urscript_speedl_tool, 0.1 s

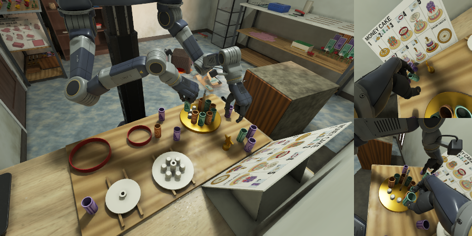R 70 448 592, 6 97 25, 100 -4 -9, 12, tips 15 28 124, 15 64 125, 7 45 63, -10 42 57, -22 41 51. L 256 473 524, -5 100 -7, -56 3 83, 27, tips 15 -18 124, 15 -76 125, 6 -43 74, -10 -40 66, -21 -39 59. Base. Camera 607, 3 69 73, 100 -5 0

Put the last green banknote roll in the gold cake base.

speedl(in_tool([0.074, 0.049, 0.017, 0.00, 0.00, 0.00]), a=5) # right
rq_move(255) # right
set_thumb([0.000, 0.000, 0.000]) # right
set_index([0.000, 0.000, 0.000]) # right
set_middle([0.000, 0.000, 0.000]) # right
set_ring([-0.009, 0.011, -0.009]) # right
set_little([-0.004, 0.012, -0.012]) # right
speedl(in_tool([-0.096, -0.145, 0.049, 0.04, 0.44, -0.34]), a=5) # left
rq_move(178) # left
set_thumb([0.000, 0.000, 0.000]) # left
set_index([0.000, 0.000, 0.000]) # left
set_middle([0.000, 0.000, 0.000]) # left
set_ring([0.000, 0.000, 0.000]) # left
set_little([0.000, 0.000, 0.000]) # left
set_base([0.000, 0.000, 0.00])
